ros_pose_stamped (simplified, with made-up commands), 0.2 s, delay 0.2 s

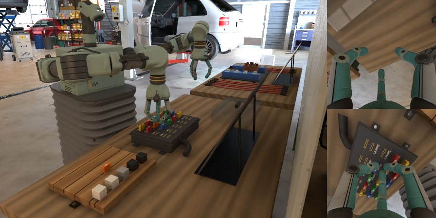R 496 -7 960, 0 0 -100, -98 -21 0, 12, tips 0 -16 144, 10 9 143, -10 9 144. L 360 442 1041, 0 0 -100, 24 -97 0, 71, tips 0 43 146, 37 -22 146, -37 -22 146. Base. Camera 1135 -645 1334, -65 68 -34, 72 69 -1
right_pose: {position: {x: 0.4961, y: -0.0072, z: 0.9601}, orientation: {x: -0.777, y: 0.629, z: 0.000, w: 0.000}}
right_gripper: {position: 0.0123}
right_thumb: {thumb_x: 0.0000, thumb_y: -0.0157, thumb_z: 0.1444}
right_index: {index_x: 0.0099, index_y: 0.0089, index_z: 0.1432}
right_middle: {middle_x: -0.0097, middle_y: 0.0093, middle_z: 0.1441}
left_pose: {position: {x: 0.3596, y: 0.4417, z: 1.0409}, orientation: {x: 0.992, y: 0.123, z: 0.000, w: 0.001}}
left_gripper: {position: 0.0708}
left_thumb: {thumb_x: 0.0000, thumb_y: 0.0434, thumb_z: 0.1465}
left_index: {index_x: 0.0375, index_y: -0.0219, index_z: 0.1463}
left_middle: {middle_x: -0.0375, middle_y: -0.0219, middle_z: 0.1463}
base: {forward: 0.0000, left: 0.0000, turn_left: 0.000}

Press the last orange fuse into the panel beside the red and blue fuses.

right_pose: {position: {x: 0.5141, y: -0.1244, z: 0.9614}, orientation: {x: -0.781, y: 0.624, z: 0.000, w: 0.000}}
right_gripper: {position: 0.0226}
right_thumb: {thumb_x: 0.0000, thumb_y: -0.0196, thumb_z: 0.1466}
right_index: {index_x: 0.0162, index_y: 0.0098, index_z: 0.1460}
right_middle: {middle_x: -0.0163, middle_y: 0.0100, middle_z: 0.1458}
left_pose: {position: {x: 0.3597, y: 0.4409, z: 1.0411}, orientation: {x: 0.992, y: 0.123, z: 0.000, w: 0.000}}
left_gripper: {position: 0.0712}
left_index: {index_x: 0.0378, index_y: -0.0220, index_z: 0.1463}
left_middle: {middle_x: -0.0378, middle_y: -0.0220, middle_z: 0.1463}
base: {forward: -0.0001, left: 0.0002, turn_left: 0.000}
